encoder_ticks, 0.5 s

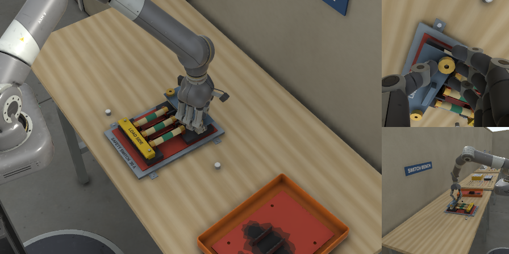R joints -42 64 -57 102 49 65 84, 610 10 954, 0 0 -100, -83 -55 0, 29, tips 0 -25 176, 30 18 177, 0 27 179, -30 17 176. Torso joints 910. Base. Camera 136 -1093 2293, 25 61 -75, 91 -42 -4
1568,2781,1401,3206,2609,2786,3008,29,0,-25,176,30,18,177,0,27,179,-30,17,176,910,0,0,2048

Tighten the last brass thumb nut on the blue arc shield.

1671,2668,1568,3211,2473,2640,2396,37,0,-31,176,30,29,178,0,30,178,-30,29,177,909,0,0,2048
